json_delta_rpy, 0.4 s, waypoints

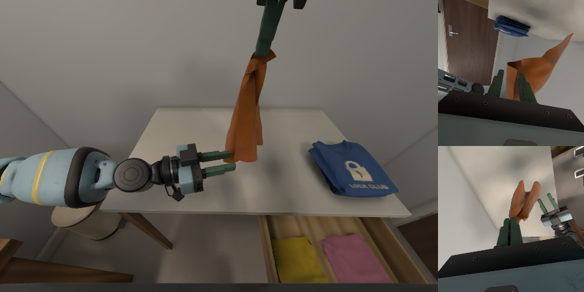R 480 -71 1236, 38 -1 -93, -91 18 -37, 2. L 430 -23 1003, 26 -96 -7, 97 26 -1, 31. Base. Head 0 46. Camera 202 0 1292, 70 0 -72, 0 -100 0

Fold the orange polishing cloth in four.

{"right": {"grip": 0.05}, "left": {"position": {"x": 1.5, "y": -16.4, "z": -0.5}, "rotation": {"roll": 0.0, "pitch": 0.4, "yaw": 0.0}}, "head": {"pan": -0.1, "tilt": 0.0}}
